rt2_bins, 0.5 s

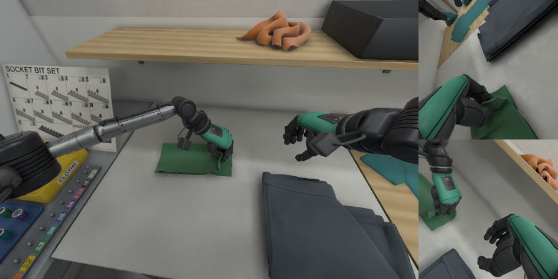R 442 -151 984, 16 5 -99, 93 34 17, 32, tips 15 23 125, 21 70 125, 4 71 125, -13 71 122, -27 72 110. L 499 37 846, 7 4 -100, -5 100 4, 0, tips 15 -47 121, 23 -56 126, 3 -53 125, -12 -48 121, -27 -50 109. Base. Head 8 38. Camera 141 12 1295, 70 11 -71, 14 -99 -2

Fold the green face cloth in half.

0 128 128 128 128 128 128 170 128 128 128 128 128 128 128 128 128 128 128 128 128 128 128 129 124 116 135 132 128 255 128 128 128 128 128 128 128 128 128 128 128 128 128 128 128 128 128 128 128 128
